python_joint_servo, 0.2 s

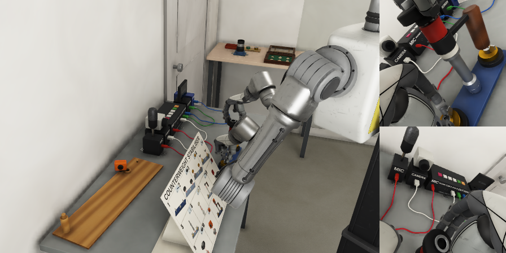R joints 34 21 -64 118 4 -99 75, 522 -8 1011, 0 0 -100, 100 1 0, 43, tips 13 19 134, 25 79 135, 6 78 135, -12 47 60. L joints 15 24 -62 108 -9 -76 68, 486 63 871, 0 -1 -100, -100 6 0, 2, tips 16 -37 135, 20 -62 136, 7 -48 68, -11 -46 60. Torso joints 912. Base. Camera -338 1028 1703, 65 -59 -48, -66 -75 3
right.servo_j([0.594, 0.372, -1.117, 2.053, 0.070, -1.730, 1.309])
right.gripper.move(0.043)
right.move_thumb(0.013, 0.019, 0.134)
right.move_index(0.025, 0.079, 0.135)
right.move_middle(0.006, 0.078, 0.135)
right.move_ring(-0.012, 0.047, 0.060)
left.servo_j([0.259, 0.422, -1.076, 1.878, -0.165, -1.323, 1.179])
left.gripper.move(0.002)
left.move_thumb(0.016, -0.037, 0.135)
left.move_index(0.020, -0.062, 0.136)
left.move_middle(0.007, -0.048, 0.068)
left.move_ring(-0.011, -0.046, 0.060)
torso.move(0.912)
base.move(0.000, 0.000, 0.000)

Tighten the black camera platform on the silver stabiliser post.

right.servo_j([0.598, 0.369, -1.118, 2.052, 0.071, -1.734, 1.308])
right.gripper.move(0.028)
right.move_thumb(0.013, 0.026, 0.133)
right.move_index(0.025, 0.075, 0.134)
right.move_middle(0.006, 0.074, 0.134)
left.servo_j([0.253, 0.419, -1.082, 1.850, -0.179, -1.300, 1.189])
left.gripper.move(0.000)
left.move_thumb(0.019, -0.060, 0.127)
left.move_index(0.021, -0.043, 0.128)
left.move_ring(-0.011, -0.046, 0.061)
torso.move(0.911)
